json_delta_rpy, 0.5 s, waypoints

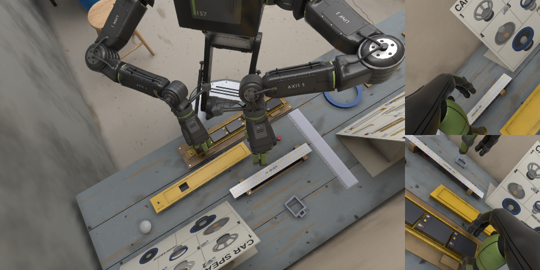R 441 21 64, 1 1 -100, 71 71 2, 42, tips 15 18 124, 23 75 125, 6 75 125, -10 41 64, -22 40 58. L 468 206 156, 0 1 -100, -87 -50 0, 63, tips 15 -8 124, 24 -86 126, 6 -86 125, -10 -40 66, -21 -39 59. Base. Camera 743 180 951, -34 -17 -93, -25 96 -8

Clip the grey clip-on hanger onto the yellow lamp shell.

{"right": {"position": {"x": 5.4, "y": -77.0, "z": 44.4}, "rotation": {"roll": -0.1, "pitch": 0.0, "yaw": -0.1}, "thumb": {"thumb_x": -0.2, "thumb_y": 0.1, "thumb_z": 0.0}, "index": {"index_x": -0.1, "index_y": -0.1, "index_z": 0.0}, "middle": {"middle_x": 0.0, "middle_y": 0.1, "middle_z": 0.0}, "ring": {"ring_x": 0.0, "ring_y": 0.0, "ring_z": 0.7}, "little": {"little_x": 1.1, "little_y": -1.0, "little_z": 1.4}}, "left": {"position": {"x": 33.2, "y": 51.3, "z": -1.4}, "rotation": {"roll": 0.0, "pitch": 0.0, "yaw": -15.6}, "thumb": {"thumb_x": 0.2, "thumb_y": -0.3, "thumb_z": 0.0}, "index": {"index_x": 0.0, "index_y": -0.2, "index_z": 0.0}, "middle": {"middle_x": 0.0, "middle_y": -0.2, "middle_z": 0.0}, "ring": {"ring_x": 0.0, "ring_y": 0.0, "ring_z": 0.2}, "little": {"little_x": 0.2, "little_y": 0.0, "little_z": 0.0}}, "base": {"forward": -0.1, "left": 0.0, "turn_left": 0.0}}
